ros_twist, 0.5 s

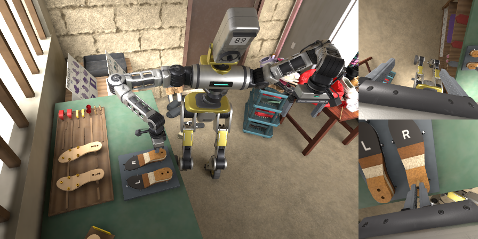R 330 -319 875, 0 0 -100, -96 -26 0, 7. L 412 231 1230, 0 0 -100, 0 -100 0, 110. Base. Camera 983 -289 1787, -69 7 -72, 4 100 6

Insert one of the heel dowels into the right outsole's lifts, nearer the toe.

right_twist: {linear: {x: 0.000, y: 0.000, z: -0.034}, angular: {x: 0.00, y: 0.00, z: 0.00}}
right_gripper: {position: 0.000}
left_twist: {linear: {x: 0.000, y: 0.000, z: 0.000}, angular: {x: 0.00, y: 0.00, z: 0.00}}
left_gripper: {position: 0.110}
cmd_vel: {linear: {x: 0.000, y: 0.000}, angular: {z: 0.000}}
